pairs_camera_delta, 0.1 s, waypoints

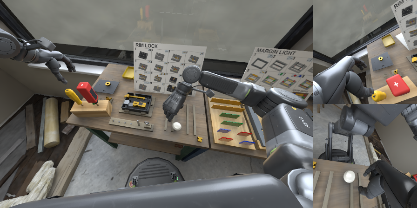R 84 64 535, -1 57 82, -65 62 -45, 20, tips 15 23 124, 15 71 126, 6 43 74, -10 40 66, -21 39 60. L -398 -132 472, -1 58 82, 10 81 -57, 66, tips 15 -6 124, 24 -87 126, 6 -87 125, -10 -40 66, -22 -39 59. Base. Head -6 51. Camera 557, 1 -58 -82

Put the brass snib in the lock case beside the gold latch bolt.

R: position x=+64 y=+40 z=-17 rotation rx=+0.1 ry=-5.7 rz=-8.7 grip=+1 thumb thumb_x=+0 thumb_y=+0 thumb_z=+0 index index_x=+0 index_y=+0 index_z=+0 middle middle_x=+0 middle_y=+0 middle_z=+0 ring ring_x=+0 ring_y=+0 ring_z=+0 little little_x=+0 little_y=+0 little_z=+0 | L: position x=+0 y=+0 z=+0 rotation rx=+0.1 ry=-0.1 rz=+0.3 grip=+1 thumb thumb_x=+0 thumb_y=+0 thumb_z=+0 index index_x=+0 index_y=+0 index_z=+0 middle middle_x=+0 middle_y=+1 middle_z=+0 ring ring_x=+0 ring_y=+0 ring_z=-1 little little_x=+0 little_y=+0 little_z=+0 | base forward=+0 left=+0 turn_left=+0.0 | head pan=+0.7 tilt=+0.0
